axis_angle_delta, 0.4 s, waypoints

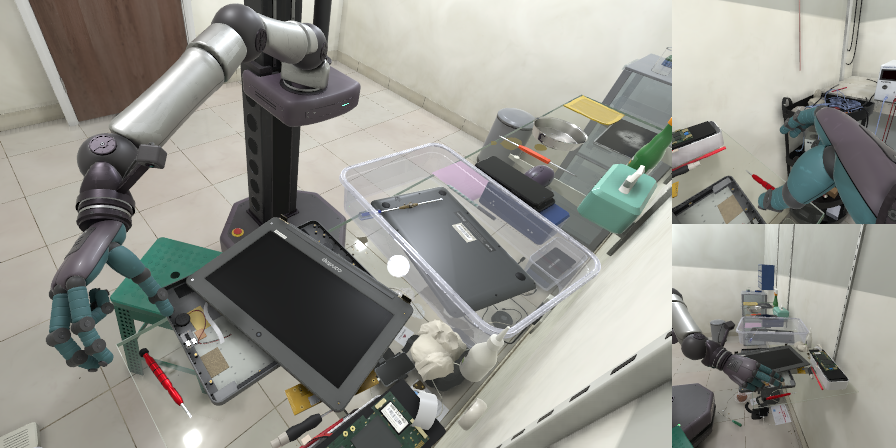R 586 -663 88, 75 9 -66, 40 -85 34, 82, tips 15 -3 124, 24 92 126, 6 97 125, -10 40 66, -21 39 60. Camera 878 -664 503, -48 53 -70, 65 75 12

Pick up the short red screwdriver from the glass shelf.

position: -0.3 0.0 -4.4; rotation: 0.86 0.13 0.49 0.9; gripper: 5.1; thumb: 0.0 1.7 0.0; index: 0.0 -1.5 0.0; middle: 0.0 -1.8 0.0; ring: 0.0 0.0 0.0; little: 0.0 0.0 0.0
